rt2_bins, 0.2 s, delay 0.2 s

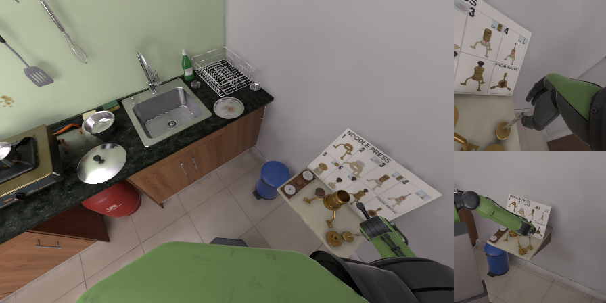R 252 -571 172, 2 -11 -99, 7 -99 11, 33, tips 15 24 124, 23 71 126, 6 71 125, -10 40 66. Base. Camera 118 4 918, 54 4 -84, 7 -100 0

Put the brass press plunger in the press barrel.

0 128 128 128 128 128 128 166 128 128 128 128 128 128 128 128 128 128 128 128 128 128 128
